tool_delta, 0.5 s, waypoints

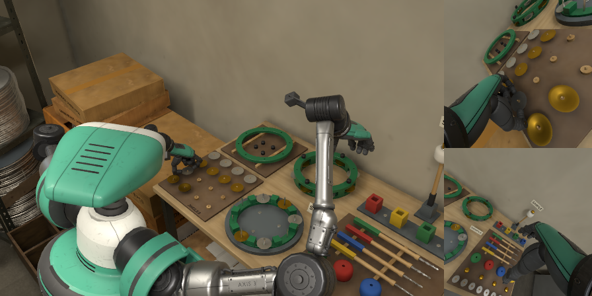R 240 690 856, 0 100 0, 73 0 68, 96, tips 15 -12 123, 21 106 124, 4 106 125, -13 107 122, -28 104 102. L -199 1092 1319, 0 100 2, -92 0 -39, 23, tips 16 -20 106, 17 -73 107, 6 -44 68, -10 -41 61, -22 -40 55. Base. Camera 1107, -4 60 80, 100 6 0

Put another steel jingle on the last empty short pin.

R500500500 L533494455500500500497t500499500i500502499m500500500r500500500l500500500
